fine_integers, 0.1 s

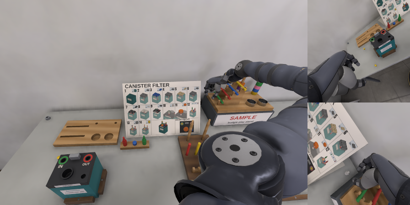R 272 -733 186, 0 0 -100, 97 -26 0, 14, tips 15 27 125, 16 67 126, 7 44 75, -10 40 66, -21 39 60. L 420 199 293, 0 0 -100, -77 64 0, 28, tips 15 -17 124, 15 -77 125, 7 -44 74, -10 -40 66, -21 -39 59. Base. Head -49 39. Camera 107 -65 628, 51 -58 -63, -75 -66 0
27237,-73348,18594,-24896,-19115,2,1388,1517,2664,12456,1557,6712,12557,652,4392,7451,-984,4012,6584,-2140,3881,5955,41959,19860,29260,13285,-28448,-28,2812,1499,-1703,12423,1528,-7660,12547,660,-4370,7380,-981,-3988,6578,-2148,-3892,5924,0,0,0,-8491,6802

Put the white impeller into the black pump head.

29524,-74952,14786,-25059,-19943,1333,1400,1529,2641,12460,1549,6732,12557,655,4344,7407,-988,4003,6580,-2117,3884,5964,41943,19908,29240,13285,-28442,-37,2827,1484,-1704,12418,1532,-7664,12545,661,-4429,7302,-984,-3979,6575,-2128,-3895,5932,2,0,-2,-8488,6802
